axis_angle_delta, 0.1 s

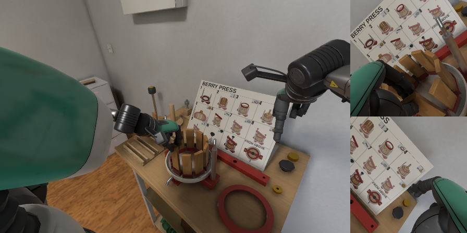R 559 -262 293, 0 0 -100, 100 -1 0, 96, tips 15 -12 123, 23 106 124, 6 106 125, -10 40 66, -21 39 60. L 464 29 184, 11 -3 -99, -95 29 -12, 5, tips 15 -35 124, 23 -56 125, 7 -55 125, -10 -43 56, -22 -42 51. Base. Camera 119 -205 580, 71 44 -54, 47 -88 -10

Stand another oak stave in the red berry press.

right thumb: 0.0 0.0 0.0; index: 0.0 0.0 0.0; middle: 0.0 0.0 0.0; ring: 0.0 0.0 0.0; little: 0.0 0.0 0.1
left position: 0.0 -0.1 -0.6; rotation: 0.21 -0.68 -0.70 1.6; gripper: 0.0; thumb: 0.6 -4.5 -2.7; index: -0.5 2.4 -1.2; middle: -0.3 2.3 -1.5; ring: 0.0 0.0 0.0; little: 0.0 0.0 0.0
base: 0.0 0.0 0.0
